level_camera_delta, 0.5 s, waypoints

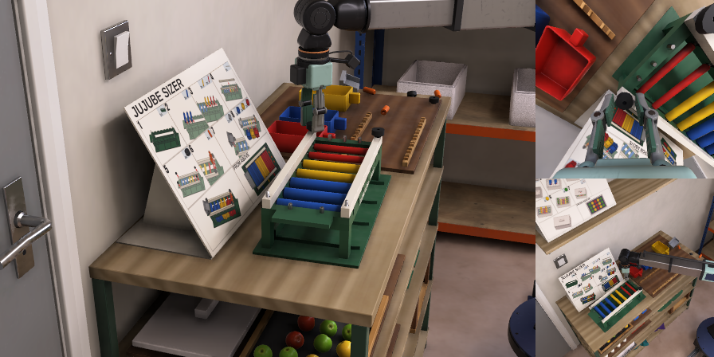R 89 552 1539, 0 100 1, 46 1 -89, 34. Base. Camera 1526, 0 41 91, 100 1 0

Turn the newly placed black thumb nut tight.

R500500500500396499500 B500500500
